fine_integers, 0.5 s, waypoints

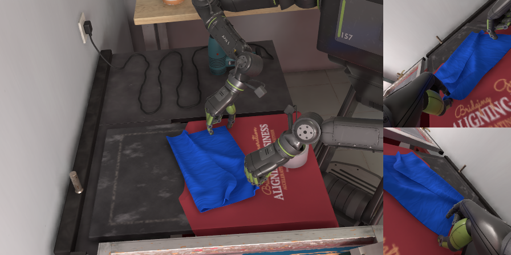R 410 -266 22, 1 -2 -100, 92 -38 2, 29, tips 15 17 124, 15 78 126, 7 43 74, -10 40 66, -22 39 60. L 528 -35 44, 5 -4 -100, -72 69 -6, 0, tips 16 -40 123, 16 -57 124, 7 -45 63, -10 -43 56, -22 -42 51. Camera 1164 428 946, -50 -55 -66, -68 72 -8
41017,-26595,2218,25954,17333,18,2895,1472,1662,12435,1493,7776,12583,653,4337,7397,-982,4002,6592,-2173,3912,5973,52760,-3492,4365,-12297,28599,-783,0,1570,-3983,12296,1622,-5658,12441,691,-4454,6275,-1024,-4299,5606,-2192,-4172,5115

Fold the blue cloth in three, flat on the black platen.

41023,-26593,1558,25954,17327,32,2887,1464,1674,12435,1475,7726,12468,654,4328,7376,-985,3993,6591,-2149,3960,5899,52714,-3542,4383,-12295,28602,-785,0,1690,-4997,11905,1814,-4655,12076,686,-4462,6321,-1063,-4244,5584,-2132,-4110,5183
